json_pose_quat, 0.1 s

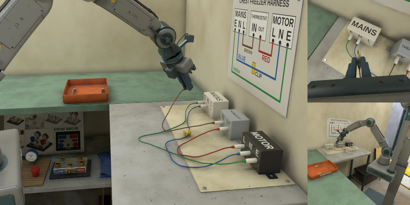R 734 146 131, 52 17 -84, 32 -95 1, 10. Camera 206 -810 444, 36 87 -33, 92 -39 0
{"arm": {"position": [0.734, 0.146, 0.131], "rotation": [0.044, -0.945, -0.156, -0.283], "gripper": 0.010}}

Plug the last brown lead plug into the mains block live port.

{"arm": {"position": [0.753, 0.147, 0.110], "rotation": [0.016, -0.954, -0.074, -0.289], "gripper": 0.000}}
